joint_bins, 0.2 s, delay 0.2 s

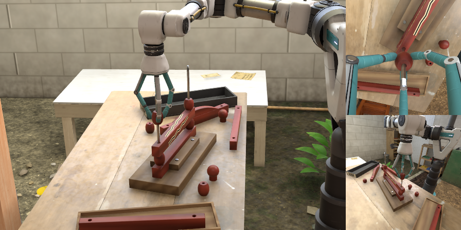R joints 100 36 -93 109 95 -89 -87, 571 -99 956, 0 0 -100, -94 35 0, 29, tips 0 -20 198, 18 11 199, -17 11 198. Torso joints 324. Base. Camera 494 1457 1612, 2 -92 -39, -100 0 -4

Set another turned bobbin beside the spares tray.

137 125 136 120 140 115 126 57 128 128 128 128 128 128 128 128 128 128 128 128 128
